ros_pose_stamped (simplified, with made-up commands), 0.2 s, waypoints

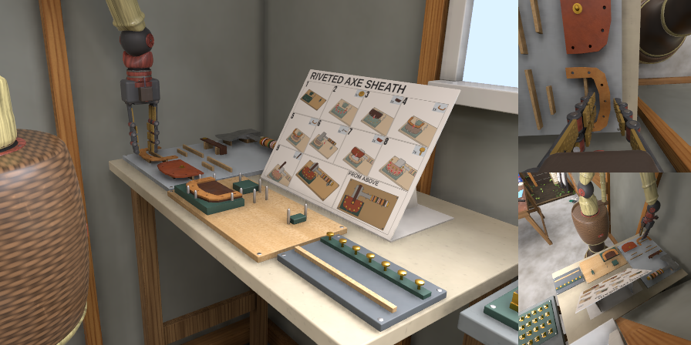R 470 299 43, -1 0 -100, -100 6 1, 33. Base. Camera -28 -859 371, 58 75 -32, 79 -61 0
pose: {position: {x: 0.4703, y: 0.2986, z: 0.0432}, orientation: {x: 0.685, y: -0.728, z: -0.002, w: 0.003}}
gripper: {position: 0.0332}
base: {forward: 0.0000, left: 0.0000, turn_left: 0.000}

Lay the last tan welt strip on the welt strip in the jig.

pose: {position: {x: 0.4709, y: 0.2989, z: 0.0363}, orientation: {x: 0.684, y: -0.729, z: -0.002, w: 0.002}}
base: {forward: 0.0007, left: -0.0007, turn_left: 0.000}
